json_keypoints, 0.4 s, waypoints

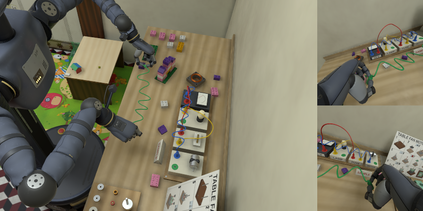R 488 -119 141, 9 27 -96, 95 -31 0, 2, tips 18 34 106, 18 58 108, 7 45 62, -10 42 55, -22 42 50. L 480 235 142, 3 -36 -93, -100 -6 -1, 2, tips 18 -34 107, 18 -58 108, 6 -45 62, -10 -43 55, -22 -42 50. Base. Camera 644 -663 1104, -6 58 -81, 99 15 4
{"right": {"points": [476.7, -152.1, 256.0, 477.3, -115.7, 141.1, 498.2, -122.6, 141.1], "thumb": [17.7, 34.4, 106.3], "index": [18.3, 57.9, 107.6], "middle": [6.7, 44.9, 62.3], "ring": [-9.6, 42.3, 55.3], "little": [-21.9, 42.0, 50.2]}, "left": {"points": [476.1, 277.7, 254.4, 469.1, 234.1, 142.3, 491.3, 235.4, 142.6], "thumb": [17.6, -34.3, 106.6], "index": [18.4, -57.7, 108.1], "middle": [6.2, -45.5, 61.8], "ring": [-10.3, -43.3, 55.5], "little": [-22.0, -42.1, 50.2]}, "base": [0.0, 0.0, 0.000]}

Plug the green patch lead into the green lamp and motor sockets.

{"right": {"points": [505.6, -197.4, 260.4, 528.7, -131.3, 162.4, 546.6, -140.3, 162.6], "thumb": [18.4, 45.8, 99.7], "index": [20.3, 47.0, 100.9], "middle": [6.8, 44.7, 61.7], "ring": [-9.7, 42.6, 55.3], "little": [-21.5, 42.1, 50.1]}, "left": {"points": [491.4, 259.8, 255.2, 511.8, 183.3, 164.4, 530.5, 190.4, 164.8], "thumb": [18.5, -45.5, 100.7], "index": [20.6, -46.7, 101.9], "middle": [6.3, -45.5, 61.8], "ring": [-10.5, -43.5, 55.4], "little": [-21.5, -41.9, 49.8]}, "base": [-0.1, 0.0, 0.000]}
